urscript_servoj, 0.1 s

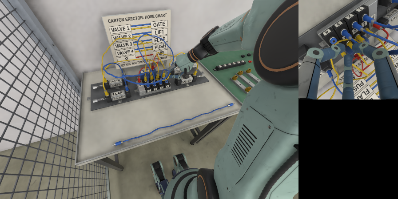R joints 24 7 104 46 58 -86, 483 -64 150, 37 43 -82, 68 48 56, 16, tips 0 -16 147, 14 9 147, -14 8 147. Torso joints 161. Base. Head -17 53. Camera 52 188 553, 58 -18 -80, -29 -96 0
servoj([0.4266, 0.1197, 1.8147, 0.8082, 1.0046, -1.5089])
rq_move(226)
set_thumb([0.000, -0.016, 0.147])
set_index([0.014, 0.009, 0.147])
set_middle([-0.014, 0.008, 0.147])
set_torso([0.161])
set_base([0.000, 0.000, 0.0000])
set_head([-0.2973, 0.9231])

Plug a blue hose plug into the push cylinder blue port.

servoj([0.4920, 0.0692, 1.7696, 0.7720, 1.1178, -1.4808])
rq_move(227)
set_thumb([0.000, -0.015, 0.147])
set_index([0.014, 0.008, 0.147])
set_base([0.000, 0.000, 0.0002])
